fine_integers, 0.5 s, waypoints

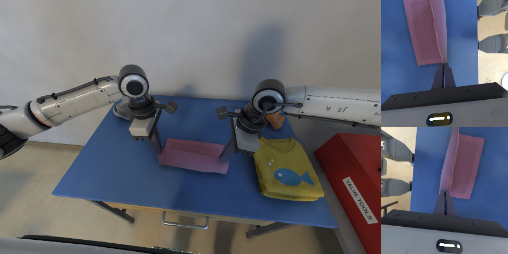R 409 -81 870, -6 21 -98, 100 0 -6, 3. L 419 151 876, -6 -7 -100, -100 0 6, 4. Base. Head 6 49. Camera 148 8 1317, 66 7 -75, 10 -99 0
40924,-8097,87003,-20882,-20752,-1630,348,41869,15108,87640,21519,-21578,63,411,0,0,0,1007,8495

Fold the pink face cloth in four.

45449,-8229,84629,-20635,-20358,-1457,0,46899,15227,84941,21546,-21583,79,0,-2,6,3,986,8500
